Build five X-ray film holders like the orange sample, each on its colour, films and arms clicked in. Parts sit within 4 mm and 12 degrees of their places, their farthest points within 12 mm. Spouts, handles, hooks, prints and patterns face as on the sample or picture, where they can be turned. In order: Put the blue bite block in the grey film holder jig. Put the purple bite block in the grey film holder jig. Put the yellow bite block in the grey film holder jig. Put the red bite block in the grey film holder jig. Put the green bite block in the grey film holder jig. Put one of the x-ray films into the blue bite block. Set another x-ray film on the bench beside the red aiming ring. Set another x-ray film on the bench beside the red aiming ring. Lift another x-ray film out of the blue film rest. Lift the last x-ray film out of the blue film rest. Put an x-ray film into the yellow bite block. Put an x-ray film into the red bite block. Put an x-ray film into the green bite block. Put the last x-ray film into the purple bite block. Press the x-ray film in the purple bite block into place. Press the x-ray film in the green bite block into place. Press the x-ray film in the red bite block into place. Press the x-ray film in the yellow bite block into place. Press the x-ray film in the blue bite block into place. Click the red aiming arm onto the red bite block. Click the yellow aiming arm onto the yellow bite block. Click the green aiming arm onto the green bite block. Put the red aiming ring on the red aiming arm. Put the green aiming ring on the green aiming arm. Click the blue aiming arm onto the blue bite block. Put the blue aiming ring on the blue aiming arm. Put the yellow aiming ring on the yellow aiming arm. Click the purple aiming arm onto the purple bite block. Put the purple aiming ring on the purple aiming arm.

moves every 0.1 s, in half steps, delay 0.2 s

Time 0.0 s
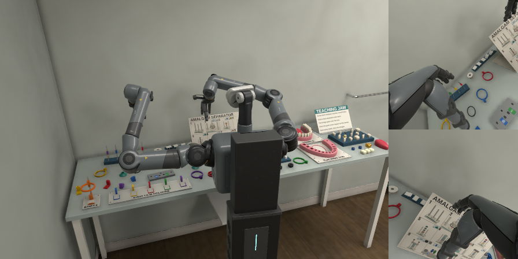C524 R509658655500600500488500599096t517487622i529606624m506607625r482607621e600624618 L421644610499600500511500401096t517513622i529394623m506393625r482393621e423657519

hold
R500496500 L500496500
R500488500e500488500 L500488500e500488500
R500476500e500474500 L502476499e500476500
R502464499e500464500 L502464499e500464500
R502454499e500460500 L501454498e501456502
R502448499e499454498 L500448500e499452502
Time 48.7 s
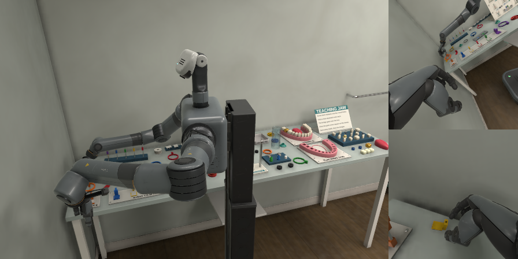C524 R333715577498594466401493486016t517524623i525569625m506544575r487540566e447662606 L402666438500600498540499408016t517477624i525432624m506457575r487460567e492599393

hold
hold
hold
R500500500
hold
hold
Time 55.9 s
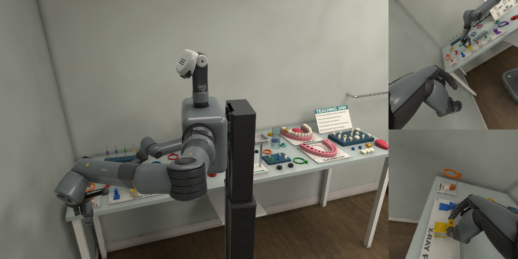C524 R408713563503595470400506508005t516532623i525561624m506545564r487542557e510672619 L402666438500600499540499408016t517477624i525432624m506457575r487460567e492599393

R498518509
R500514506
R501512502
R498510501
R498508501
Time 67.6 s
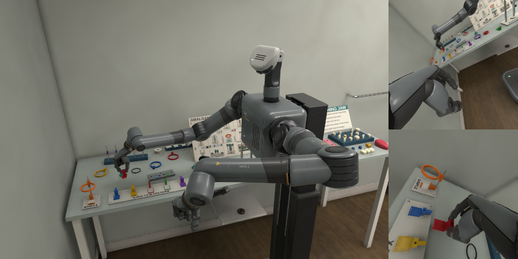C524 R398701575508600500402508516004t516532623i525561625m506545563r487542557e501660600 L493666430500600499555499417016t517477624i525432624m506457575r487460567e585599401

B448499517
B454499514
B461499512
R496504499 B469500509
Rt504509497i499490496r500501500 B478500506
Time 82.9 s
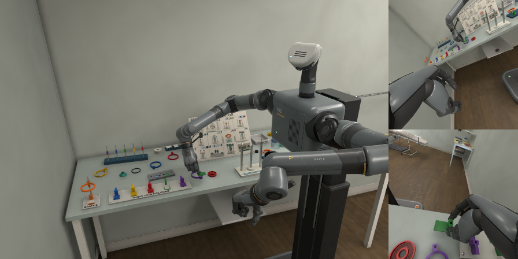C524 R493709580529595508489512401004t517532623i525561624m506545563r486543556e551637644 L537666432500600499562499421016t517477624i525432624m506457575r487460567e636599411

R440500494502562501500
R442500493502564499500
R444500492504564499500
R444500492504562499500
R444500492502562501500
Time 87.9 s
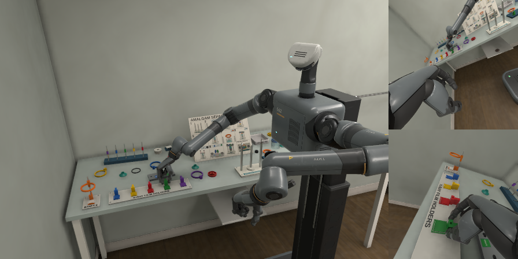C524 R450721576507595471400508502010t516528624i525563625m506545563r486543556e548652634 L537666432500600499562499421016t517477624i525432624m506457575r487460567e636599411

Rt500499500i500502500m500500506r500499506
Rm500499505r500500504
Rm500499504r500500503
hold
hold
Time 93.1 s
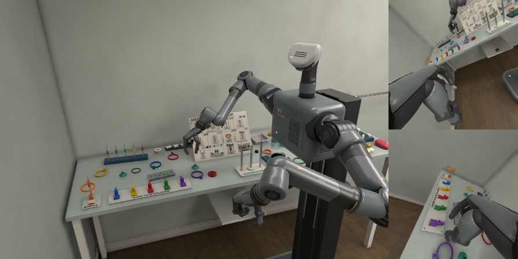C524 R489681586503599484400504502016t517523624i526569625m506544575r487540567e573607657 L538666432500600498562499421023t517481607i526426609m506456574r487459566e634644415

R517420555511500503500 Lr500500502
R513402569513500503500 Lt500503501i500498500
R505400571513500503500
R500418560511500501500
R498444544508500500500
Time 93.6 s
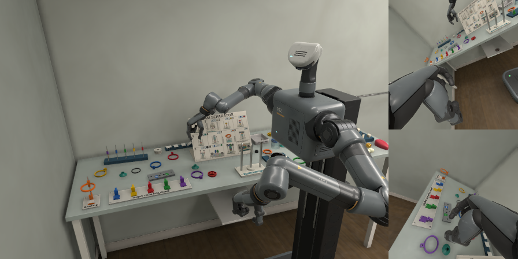C524 R494663599501600492400501502016t517523624i526569625m506544575r487540567e589619661 L538666432500600498562498421023t517481607i526426609m506456575r487460567e634644415

R497464528
R498474517504500501500
R501484510
R500490506
hold
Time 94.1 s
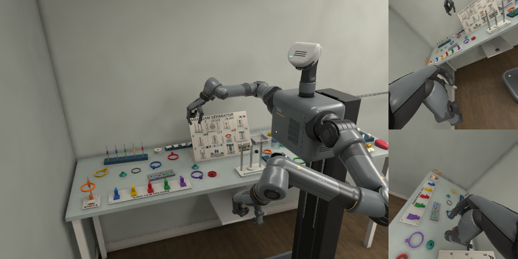C524 R494648610500600498400500502016t517523624i526569625m506544575r487540567e592622661 L537666432500600498562498421024t517482608i526426609m506456575r487460567e634644415

hold
R500500500
hold
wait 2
B504500500
B514500500
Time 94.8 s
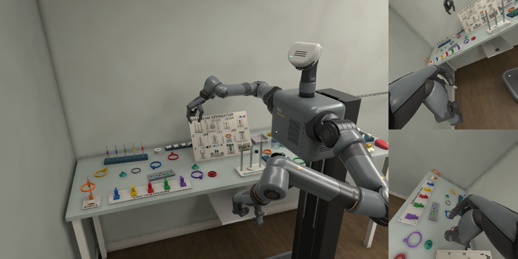C524 R494647611499600499400499502016t517523624i526569625m506544575r487540567e592622661 L537666432500600498562498421024t517482608i526426609m506456575r487460567e634644415

B527500500
L491504496 B539500499
B549500499
B556500499
B561500500
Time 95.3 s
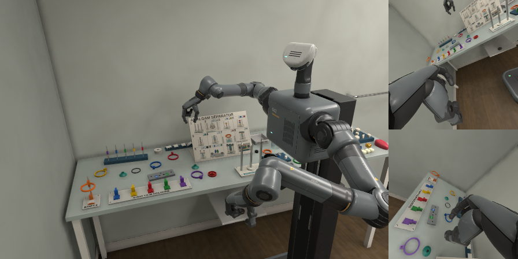C524 R485646608499600499400499502016t517523624i526569625m506544575r487540567e582622658 L529666429500600498562499421024t517482608i526426609m506456575r487460567e624644412

B562500500
B560500500
B555500499
B548500499
B538500500
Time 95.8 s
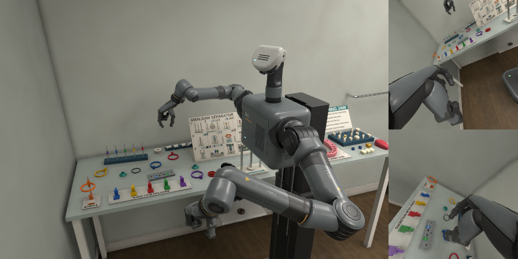C524 R453647598500600499400500502016t517523624i526569625m506544575r487540567e551622648 L496666419500600498561498421024t517482608i526426609m506456575r487460567e593644403

B526500500
B512500500
B503500498
B500500494
B502500487
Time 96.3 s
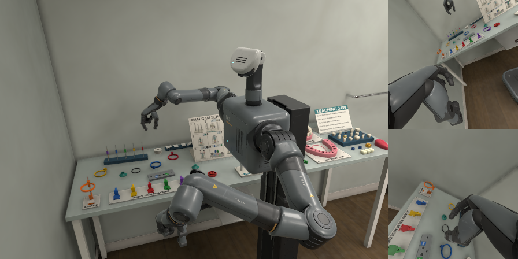C524 R435647593500600499400500502016t517523624i526569625m506544575r487540567e534622643 L478667414501600498561498421024t517482608i526426609m506456575r487460567e576644397

B504500479
R494504500 B506500473
L494502502 B508500468
R501500504 B509500463
B510500457
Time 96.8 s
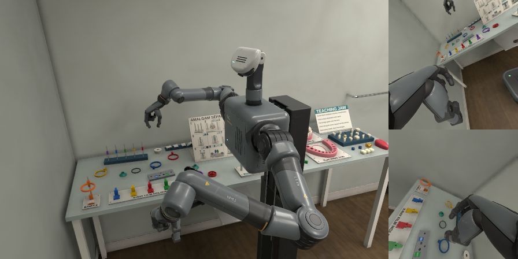C524 R439647600499600499400500508016t517523624i526569625m506544575r487540567e540622644 L472666419500600498557499418024t517482608i526426609m506456575r487460567e567644397

B511499451
L498500501 B512499446
B513499442
B515499438
B516499434
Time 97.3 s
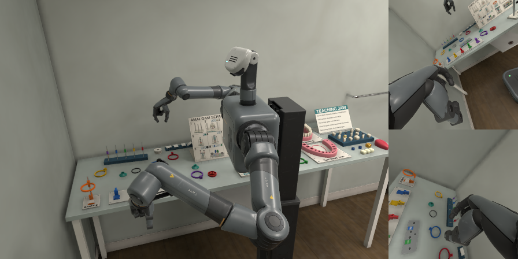C524 R449647620499600499403499525016t517523624i526569625m506544575r487540567e556622646 L450666436500600498542499409024t517482608i526426609m506456575r487460567e540644397

R502500501 L501500502 B516499430
B516499426
B517499423
L501498502 B518498420
B519498418
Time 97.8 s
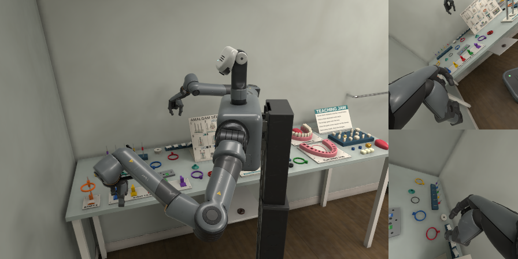C524 R469647646499600499412500548016t517523624i526569625m506544575r487540567e579622644 L423666467500600498518498402024t517482608i526426609m506456575r487460567e501644407

B519498417
R501500502 B519498417
B520498416
B520498416
B519498416
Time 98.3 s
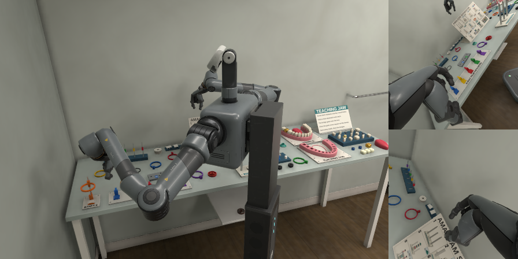C524 R501647669499600500431500573016t517523624i526569625m506544575r487540567e606622633 L403666513499600499487498401024t517482608i526426609m506456575r487460567e459644432

B519498417
B519498418
B519498420
B518498421
R500500500 B517498424
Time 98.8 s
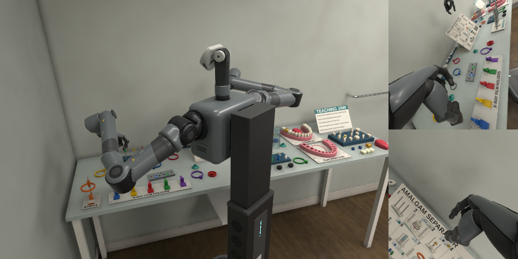C524 R541647681499600500458500591016t517523624i526569625m506544575r487540567e628622614 L398666564499600499456498410024t517482608i526426609m506456575r487460567e425644470

B517498427
B516498431
B515498434
B514498438
L499500498 B514498442
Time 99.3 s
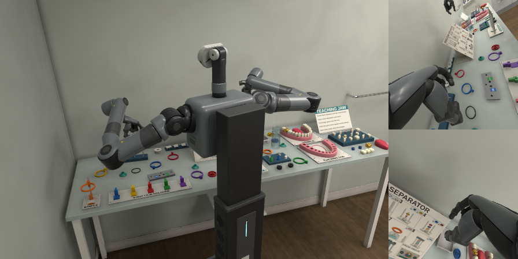C524 R578647681499600500486500599016t517523624i526569625m506544575r487540567e643622591 L408666610498600499432498427024t517482608i526426609m506456575r487460567e406644512

B512499447
R498500501 B511499452
B510499456
B509499460
L499500498 B507499467
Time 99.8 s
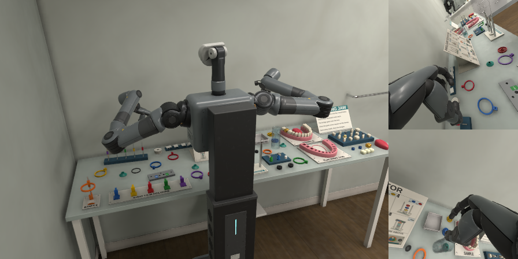C524 R605647674499600501507500600016t517523624i526569625m506544575r487540567e649622573 L423666641498600500418498443024t517482608i526426609m506456575r487460567e401644545

B505499473
B504499479
B503499484
R498498501 L497500497 B502499490
L498500499
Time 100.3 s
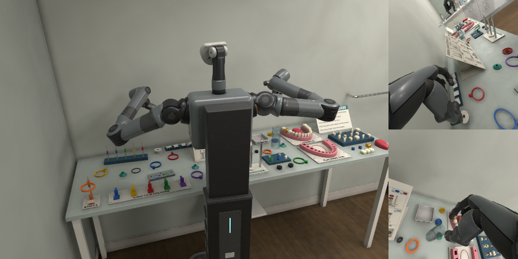C524 R618647668499600501519500598016t517523624i526569625m506544575r487540567e650622562 L434666656498600500412498453024t517482608i526426609m506456575r487460567e401644564

R498500501
hold
hold
hold
hold
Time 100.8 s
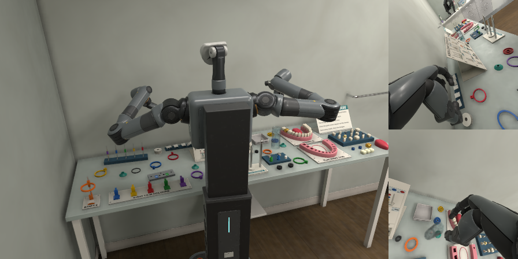C524 R620647667499600501521500598016t517523624i526569625m506544575r487540567e650622561 L436666658498600500411498454024t517482608i526426609m506456575r487460567e401644566

L504524515500498500500 B500500500
L508550529499496498500
L510570543499494498500
L512582553502492499500
L516592558502492499500
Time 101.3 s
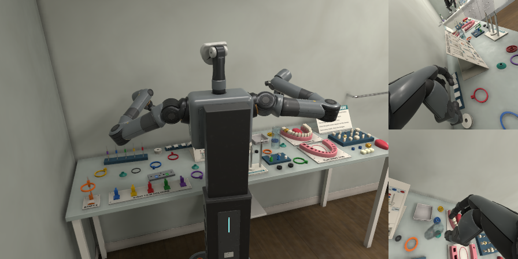C524 R620647666499600501521499598016t517523624i526569625m506544575r487540567e650622561 L437673662499600500412499453024t517482608i526426609m506456575r487460567e402645568

L516598560501492498500
L517600562503492497500
L516600560504492499500
L513596556502492499500
L514586550502492499500
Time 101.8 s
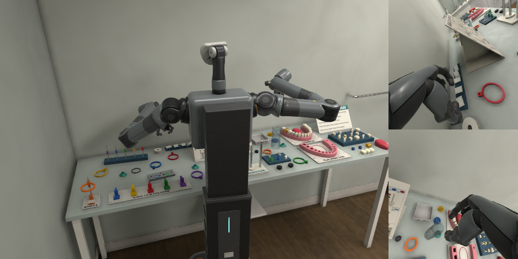C524 R620647667499600501521499598016t517523624i526569625m506544575r487540567e650622561 L441699677501600500416501446024t517482608i526426609m506456575r487460567e409655578

L510564537502494499500
L506542523502496499500
L504524514
L502516508
L500510506
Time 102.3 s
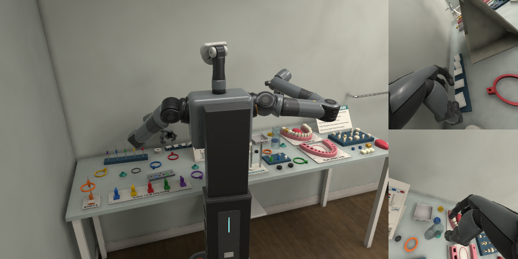C524 R620647667499600501521500598016t517523624i526569625m506544575r487540567e650622561 L443717688502600500418502442024t517482608i526426609m506456575r487460567e418661588

L501506504
L501502502
hold
hold
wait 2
L499512496500498500500
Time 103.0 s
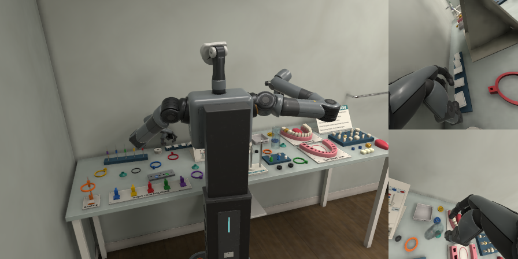C524 R620647667499600501521499598016t517523624i526569625m506544575r487540567e650622561 L443719689502600501419502442024t517482608i526426609m506456575r487460567e419662589

L496522495
L496530495
L499530496
L499524498
L500516500
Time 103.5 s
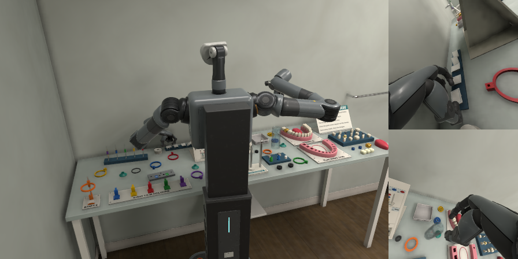C524 R620647667499600501521499598016t517523624i526569625m506544575r487540567e650622561 L443724688502600501419502441024t517482608i526426609m506456575r487460567e420663589

hold
L502502499
hold
hold
hold
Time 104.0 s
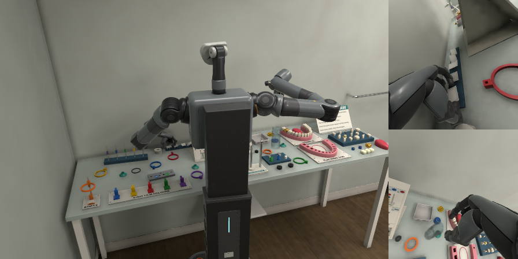C524 R620647667499600501521499598016t517523624i526569625m506544575r487540567e650622561 L443727688501600501419502441024t517482608i526426609m506456575r487460567e421664589

Lt500495500i500505500
hold
Li500505500
Lt500501500i500501500
Lt500499499i500502499m500500498r500500499
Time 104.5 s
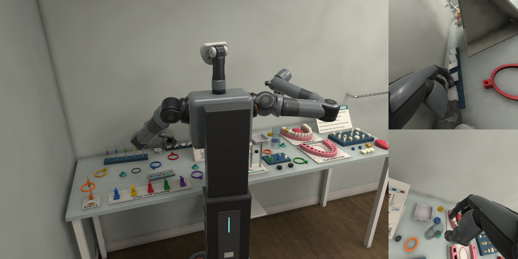C524 R620647667499600501521499598016t517523624i526569625m506544575r487540567e650622561 L443727688501600501419502441019t517479608i526430609m506456575r487460567e421664589

Li500503498m500500497r500500497
Lt501496499i500504499
Lm500500497r500500497
Lm500500497r500500497
Li500505498m500500497r500500497
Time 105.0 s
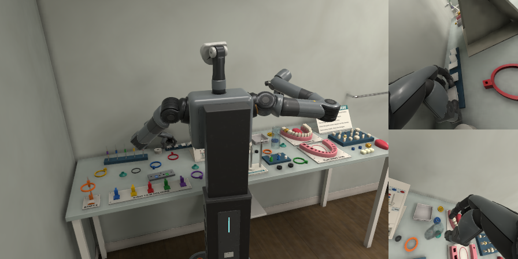C524 R620647667499600501521499598016t517523624i526569625m506544575r487540567e650622561 L443727688501600501419502441019t517478607i526430609m506456572r487460564e421664589

Lm500500497r500500497
L500498500
L500494500t500497499m500500497r500499498
L498488501
L498480501
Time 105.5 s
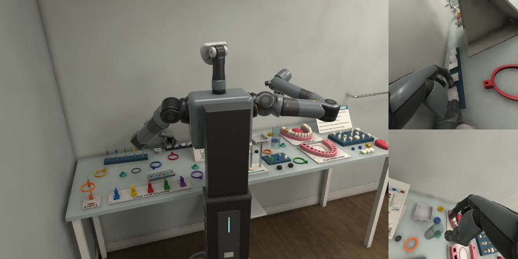C524 R620647667499600501521499598016t517523624i526569625m506544575r487540567e650622561 L443727688501600501419502441018t518478607i526430609m506456568r487460560e421664589

L499468496m500499498r500499499
L498452492
L494434485
L491416474
L481410462500502500500
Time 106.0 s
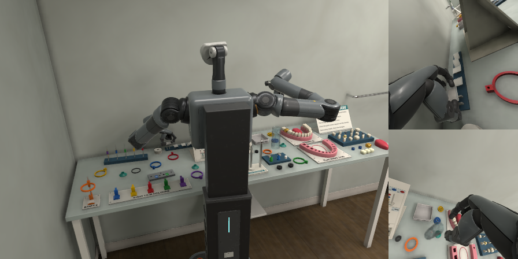C524 R620647667499600501521500598016t517523624i526569625m506544575r487540567e650622561 L443718687501600501419502441018t517478607i526430609m506455565r487458558e419662587

L472412450
L458428437498504499500
L442450425
L430472418500504500500
L421490409500504500500
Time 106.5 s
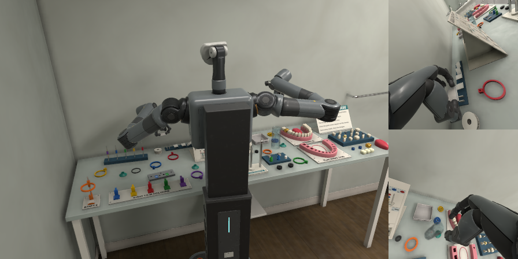C524 R620647667499600501521500598016t517523624i526569625m506544575r487540567e650622561 L435696674501600501418502443018t517478607i526430609m506455565r487458558e409655576

L416498405498504499500
L414500405498504499500
L414502405499506498500
L416502405
L423502401498504501500
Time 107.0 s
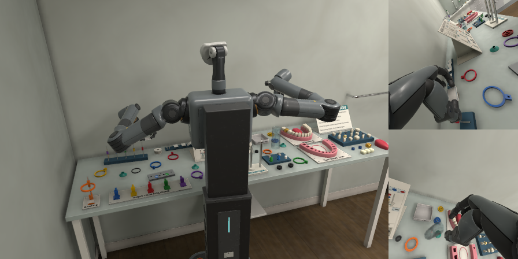C524 R620647667499600501521500598016t517523624i526569625m506544575r487540567e650622561 L414693649502600501416502446018t517478607i526430609m506455565r487458558e404648553

L436502395498504501500
L452502387498504501500
L469502380498504501500
L483500376498504501500
L488500373498504501500
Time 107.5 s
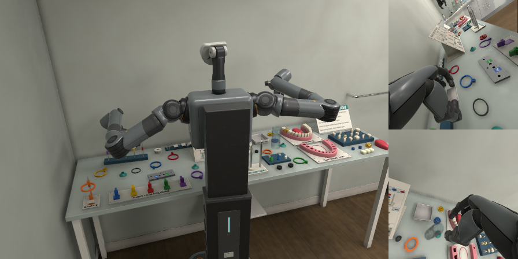C524 R620647667499600501521500598016t517523624i526569625m506544575r487540567e650622561 L397693621502600501414502450018t517478608i526430609m506455565r487458558e408645533

L490502372498504501500
L492502372499504498500e556482425
L492502372499504498500e558478430
L490504372498504501500e558478439
L490510380e555482450
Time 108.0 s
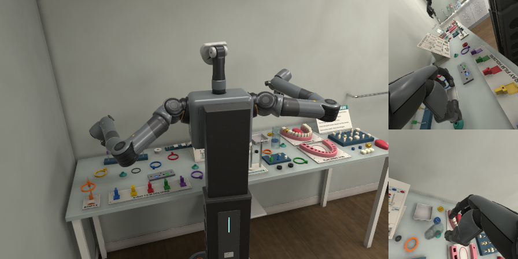C524 R620647667499600501521500598016t517523624i526569625m506544575r487540567e650622561 L394693587502600501412502453018t517478608i526430609m506455565r487458558e421642510

L492522394498502499500e546486463
L490540411499502498500
L485560431500502500500
L486572450
L488576462498502501500
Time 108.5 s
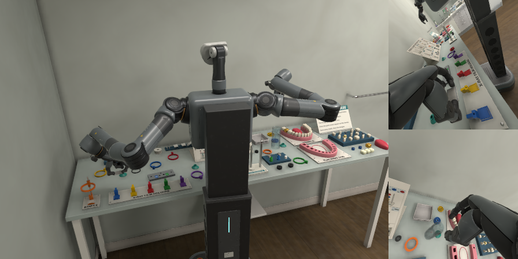C524 R620647666499600501521499598016t517523624i526569625m506544575r487540567e650622561 L392699559502600501411502455018t517478608i526430609m506455565r487458558e435638498

L488566472
L492548479
L494530487
L498518492
L499512496
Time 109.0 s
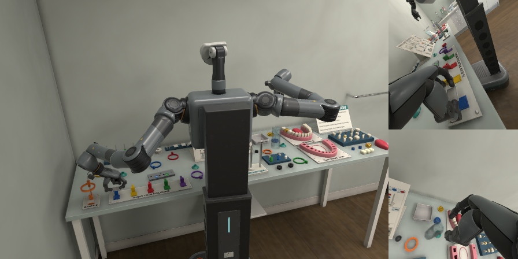C524 R620647667499600501521499598016t517523624i526569625m506544575r487540567e650622561 L389716550502600500410502456018t517478608i526430609m506455565r487458558e436643500

L499508498
L499504498
hold
hold
hold
hold
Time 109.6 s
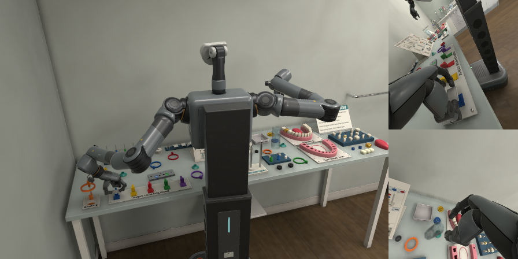C524 R620647667499600501521499598016t517523624i526569625m506544575r487540567e650622561 L388719549502600500410501456018t517478608i526430609m506455565r487458558e436644500

hold
L499508502500502500500
L498518507
L496524509502502499500
L494526510502504499500
L496522509
L498518507
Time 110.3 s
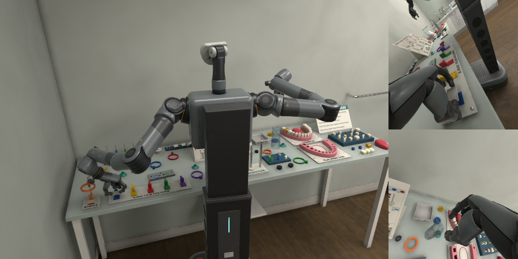C524 R620647667499600501521499598016t517523624i526569625m506544575r487540567e650622561 L388722550502600500409502458018t517478608i526430609m506455565r487458558e435646502

L497514505501500502500
L499510504
L501508502
L501506502
L500506500
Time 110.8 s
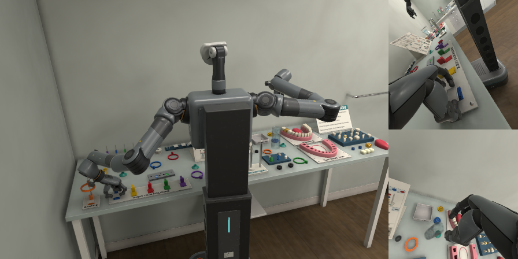C524 R620647667499600501521499598016t517523624i526569625m506544575r487540567e650622561 L387727552501600501409501459018t517478608i526430609m506455565r487458558e433648504

hold
hold
hold
hold
Lt500499500i500502499
Lt501500500i500501500
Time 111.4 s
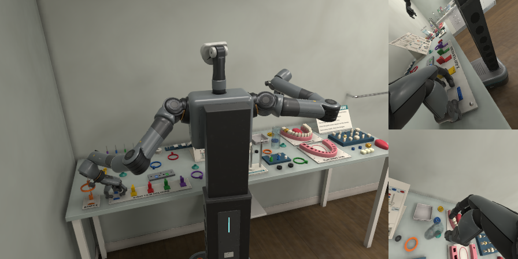C524 R620647666499600501521499598016t517523624i526569625m506544575r487540567e650622561 L387727552501600501409502459018t517478608i526430609m506455564r487458558e434649504

Lt500501500i500499500
Lt500502500i500498500
Lt499503500i500497500
Lt500503500i501496500
hold
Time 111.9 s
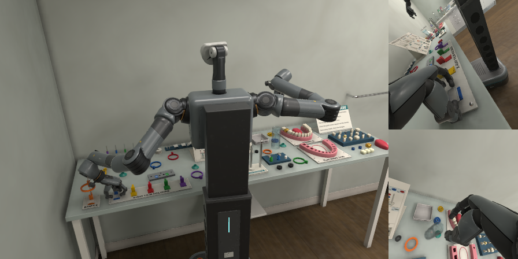C524 R620647666499600501521499598016t517523624i526569625m506544575r487540567e650622561 L387727552501600501409501459020t518479608i526429609m506455564r487458558e434649504

hold
L498502501
L498496501
L499492498
L499490498m500500501r500500501
L501492498m500501505r500501505
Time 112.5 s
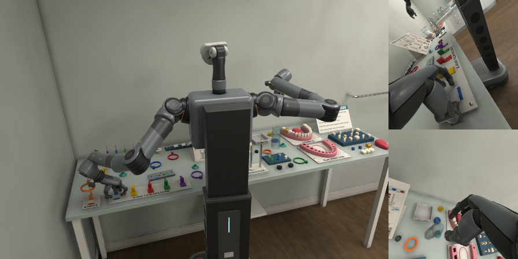C524 R620647667499600501521499598016t517523624i526569625m506544575r487540567e650622561 L387727552501600501409501459025t517482608i526426609m506455564r487458558e434648504

Lm500500506
L500498500m500500506r500501505
Lm500500505r500501504
Lm500501504
Lr500500502
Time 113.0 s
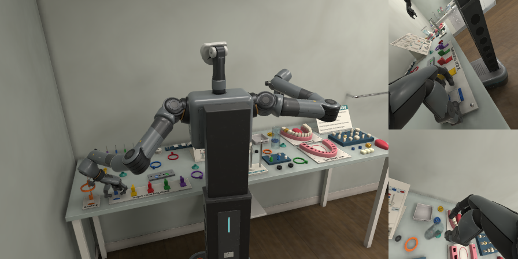C524 R620647667499600501521499598016t517523624i526569625m506544575r487540567e650622561 L387725552501600501409501459024t517482608i526426609m506455570r487459563e434648503

Lm500500502r500500501
hold
hold
L500482500t500498500i500501500
L502466501t500494499i499505498m500500498r500500499
L508466514t500498500i500502500m500500499r500500501
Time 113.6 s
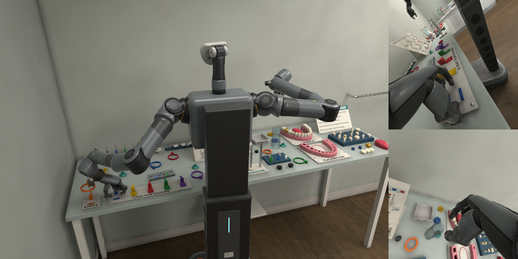C524 R620647667499600501521499598016t517523624i526569625m506544575r487540567e650622561 L387725552501600501409502459024t517482608i526426609m506456575r487460566e434648504

L517476531t500494499i499506499m500500498r500500498
L526484557t500501500i500499501m500500501r500500501e494498502
L536490579
L545494598
L552500608
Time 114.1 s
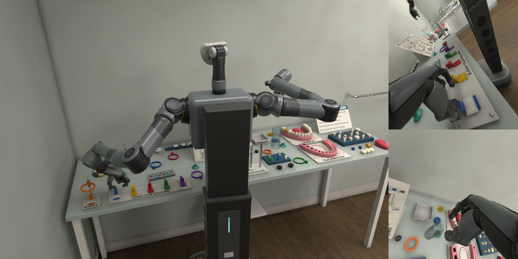C524 R620647666499600501521499598016t517523624i526569625m506544575r487540567e650622561 L392718561501600501409501459017t518477607i526430609m506456574r487460566e434646502

L555502611500498500500
L553500612
L553500612
L553502612499500498500
L554502614
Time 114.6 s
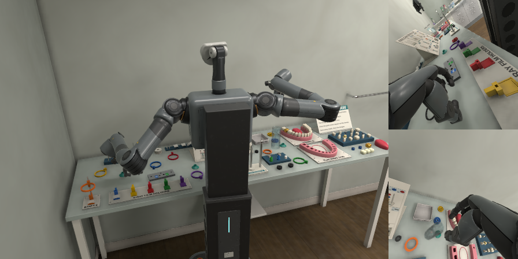C524 R620647667499600501521499598016t517523624i526569625m506544575r487540567e650622561 L406718591501600500409501458020t517479607i526428609m506456575r487460567e429652510

L554500614502498499500
L555500611
L555500611
L555502611500500500500
L553502612
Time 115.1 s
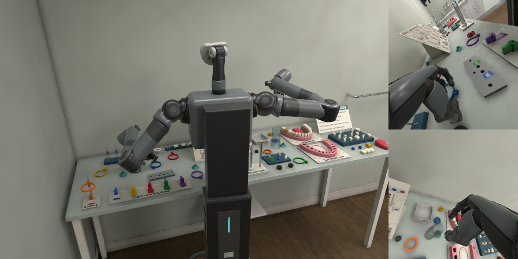C524 R620647667499600501521499598016t517523624i526569625m506544575r487540567e650622561 L421718621502600500410501457020t517479607i526428609m506456575r487460567e422661528

L553502612500498500500
L556500613
L556500613
L555500611e523520606
L555502611
